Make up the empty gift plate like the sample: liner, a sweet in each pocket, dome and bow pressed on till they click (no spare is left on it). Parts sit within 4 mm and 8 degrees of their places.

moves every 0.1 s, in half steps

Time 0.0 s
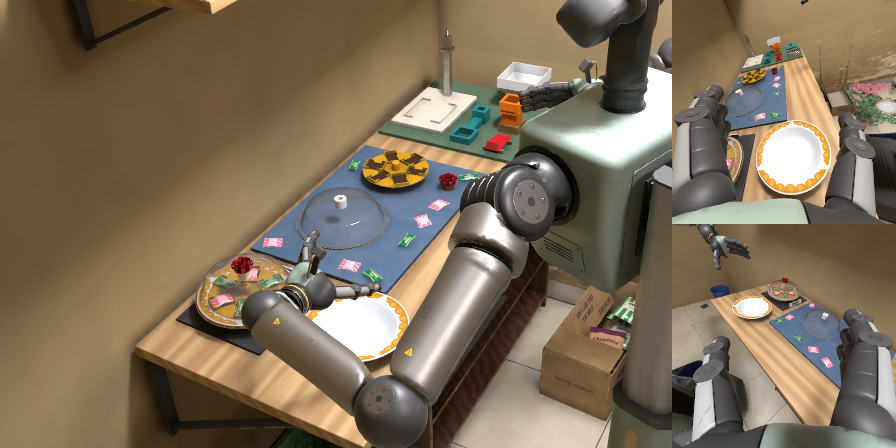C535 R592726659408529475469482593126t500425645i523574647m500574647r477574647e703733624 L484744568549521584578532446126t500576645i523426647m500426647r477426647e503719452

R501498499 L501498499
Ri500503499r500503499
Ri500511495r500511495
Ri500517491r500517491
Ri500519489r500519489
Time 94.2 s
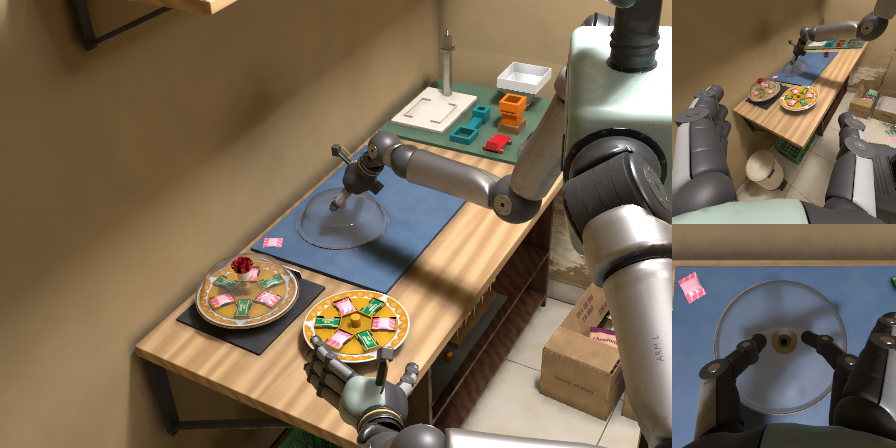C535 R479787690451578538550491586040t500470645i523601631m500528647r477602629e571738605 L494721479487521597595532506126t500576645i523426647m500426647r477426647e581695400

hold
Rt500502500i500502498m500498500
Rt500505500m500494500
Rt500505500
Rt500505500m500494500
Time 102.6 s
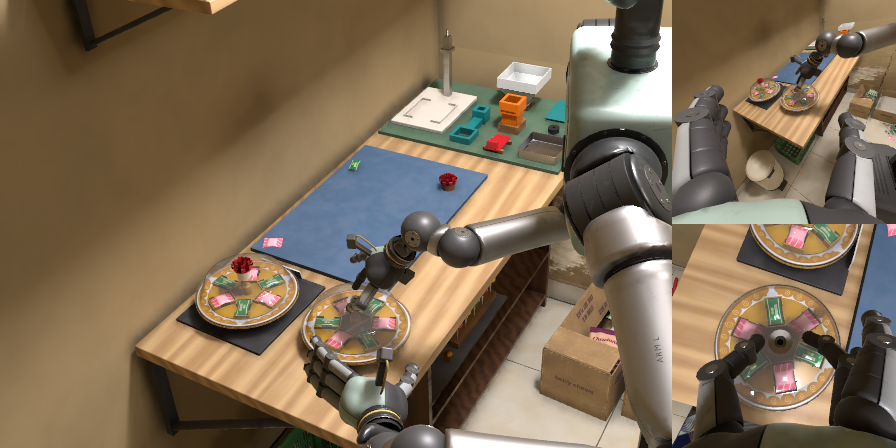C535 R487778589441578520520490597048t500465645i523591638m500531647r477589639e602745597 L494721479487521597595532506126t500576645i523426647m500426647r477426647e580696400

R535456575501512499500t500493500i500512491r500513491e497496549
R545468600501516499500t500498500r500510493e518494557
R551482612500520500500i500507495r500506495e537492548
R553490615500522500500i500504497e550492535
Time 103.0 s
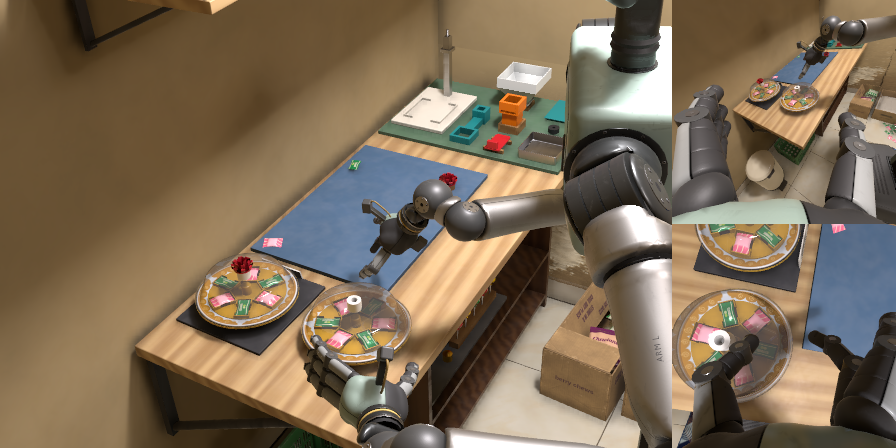C535 R496773608444578527531490595058t500461645i523600631m500536647r477601630e606744608 L494720479487521597595532506126t500576645i523426647m500426647r477426647e581695400

R553496615500522500500e556492521
R552500616500522500500
R553502618500522500500
R553504615501522499500
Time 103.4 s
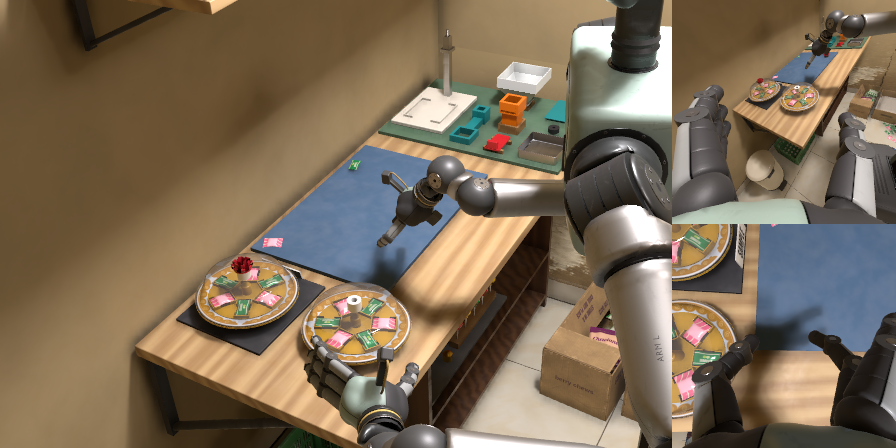C535 R509772636451579536547490587058t500461645i523602629m500536647r477601630e619743607 L494721479487521597595532506126t500576645i523426647m500426647r477426647e581695400

R552504616501524499500
R550506617501524501500e513502447
R552510616501522501500e497504442
R555512616501522501500e479506448
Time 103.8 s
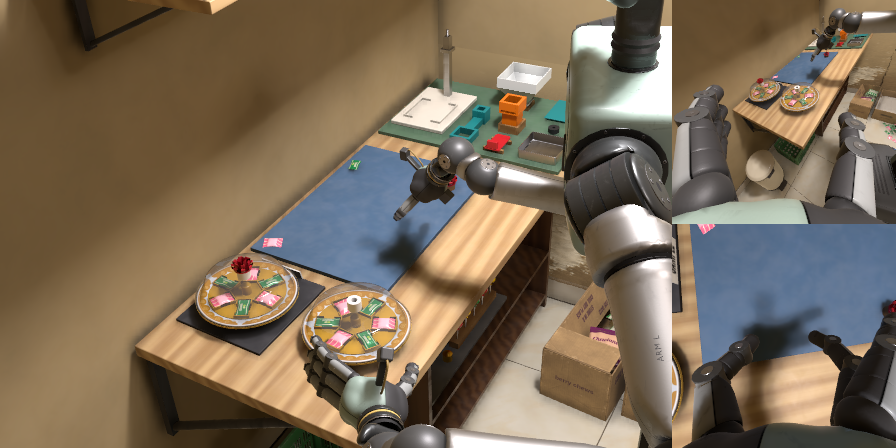C535 R519774659457579544560489579058t500461645i523602629m500536647r477601630e622743596 L494721479487521597595532506126t500576645i523426647m500426647r477426647e580695400

R553512615500522503500e464508462
R553514615500522503500
R553516618500522503500
R553516618500520503500
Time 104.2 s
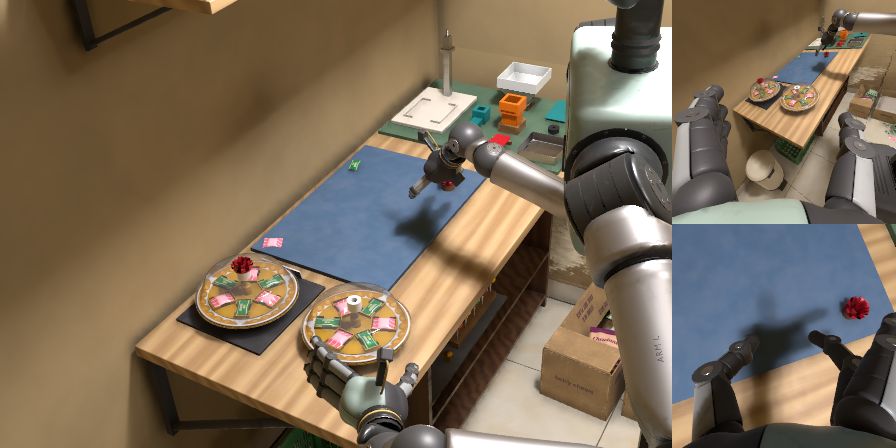C535 R531778687464579550574491567058t500461645i523602629m500536647r477601630e612745590 L494721479487521597595532506126t500576645i523426647m500426647r477426647e580696400

R555520616498520504500e450502528
R553522615500520506500
R553524615500520506500
R545530600501516504500
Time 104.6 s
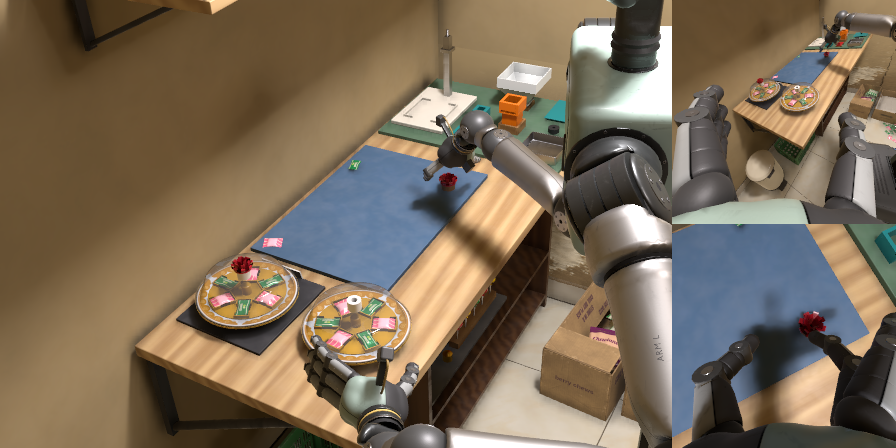C535 R542783711469578554583494556058t500461645i523602629m500537647r477601630e600745598 L494721479487521597595532506126t500576645i523426647m500426647r477426647e580695400

R540532586501512501500
R528532556500508500500
R515526527
R507516507
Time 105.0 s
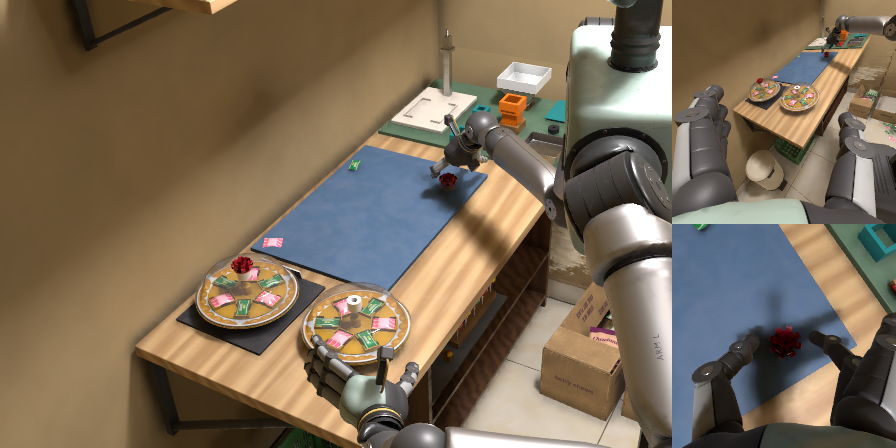C535 R547790722471578556585494552058t500461645i523602629m500537647r477601630e598744606 L494721479487521597595532506126t500576645i523426647m500426647r477426647e581695400

hold
R501500499
hold
hold
R504508502
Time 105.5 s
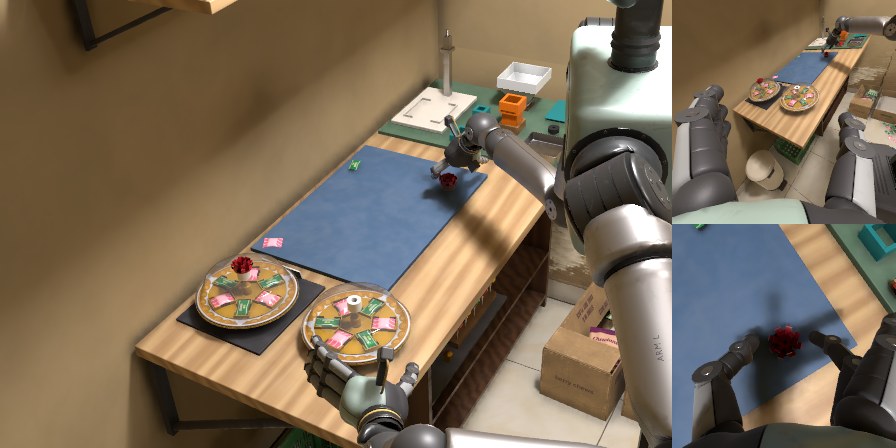C535 R547790722471578556585494552058t500461645i523602629m500537647r477601630e598744606 L494721479487521597595532506126t500576645i523426647m500426647r477426647e580695399

R504518502e508500503
R504526502
R503528500
R503524500
